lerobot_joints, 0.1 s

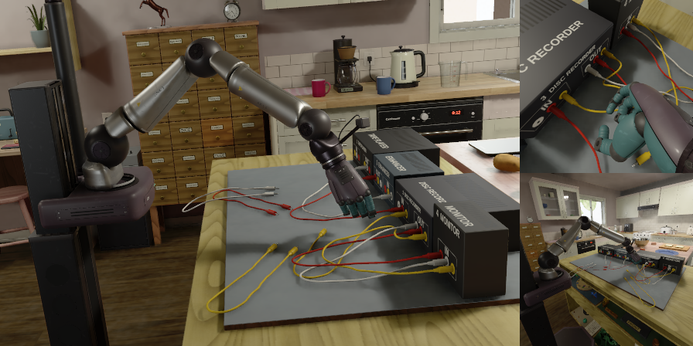R joints 3 53 -33 71 34 35 46, 693 -243 66, 33 36 -87, 23 -93 -30, 11, tips 18 29 107, 18 65 108, 7 44 74, -10 40 66, -21 39 60. Torso joints 706. Base. Camera 419 -1499 547, 3 96 -28, 100 -5 -8
{"j1.pos": 3.5, "j2.pos": 53.3, "j3.pos": -33.4, "j4.pos": 71.2, "j5.pos": 33.6, "j6.pos": 35.3, "j7.pos": 45.7, "grip.pos": 11, "thumb_x.pos": 17.6, "thumb_y.pos": 28.7, "thumb_z.pos": 106.6, "index_x.pos": 17.7, "index_y.pos": 65.1, "index_z.pos": 107.9, "middle_x.pos": 6.6, "middle_y.pos": 43.8, "middle_z.pos": 73.7, "ring_x.pos": -9.8, "ring_y.pos": 40.1, "ring_z.pos": 65.9, "little_x.pos": -21.4, "little_y.pos": 39.2, "little_z.pos": 59.7, "t1.pos": 706.4, "forward.pos": 0.0, "left.pos": 0.0, "turn_left.pos": 0.0}

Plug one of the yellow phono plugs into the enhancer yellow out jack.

{"j1.pos": 9.3, "j2.pos": 47.6, "j3.pos": -24.6, "j4.pos": 79.4, "j5.pos": 34.2, "j6.pos": 26.8, "j7.pos": 27.6, "grip.pos": 11, "thumb_x.pos": 17.8, "thumb_y.pos": 28.5, "thumb_z.pos": 106.6, "index_x.pos": 17.7, "index_y.pos": 65.2, "index_z.pos": 107.9, "middle_x.pos": 6.6, "middle_y.pos": 44.0, "middle_z.pos": 73.5, "ring_x.pos": -9.9, "ring_y.pos": 40.3, "ring_z.pos": 65.7, "little_x.pos": -21.0, "little_y.pos": 39.3, "little_z.pos": 59.0, "t1.pos": 706.4, "forward.pos": 0.0, "left.pos": 0.0, "turn_left.pos": 0.0}
